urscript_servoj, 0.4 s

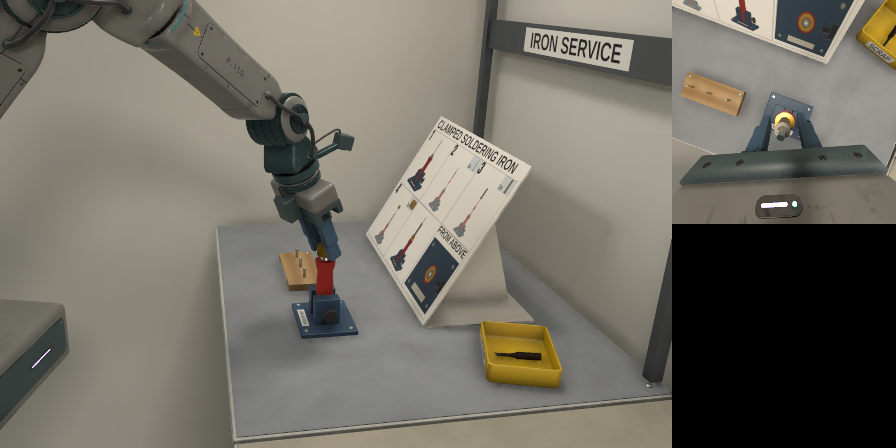R joints 1 34 44 104 -39 32 -158, 546 316 130, 29 25 -92, 65 -76 0, 36. Torso joints 486. Camera 630 -629 504, -7 94 -33, 100 8 3
servoj([0.0207, 0.5928, 0.7679, 1.8168, -0.6803, 0.5605, -2.7511])
rq_move(170)
set_torso([0.486])

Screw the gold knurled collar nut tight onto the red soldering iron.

servoj([0.0197, 0.5917, 0.7648, 1.8174, -0.6788, 0.5592, -2.7450])
rq_move(254)
